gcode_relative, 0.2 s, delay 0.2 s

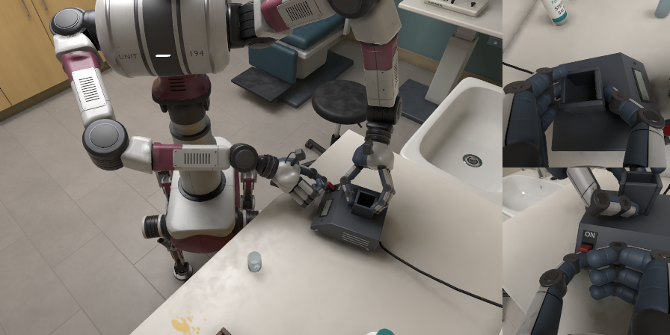R 389 392 50, 13 90 -41, 99 -14 0, 0, tips 0 -1 145, 23 11 108, 0 11 108, -23 11 108. L 474 466 90, 76 -28 -58, -52 -80 -29, 45, tips 0 29 143, 23 -32 147, 0 -33 148, -23 -27 146. Camera 960 194 781, -67 1 -75, 4 100 -3

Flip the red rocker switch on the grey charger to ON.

T1 G91 G1 X0.5 Y0.2 Z0.0
T2 G91 G1 X-0.4 Y-0.2 Z-0.5 A0.3 B-0.1 C0.0 S30.3
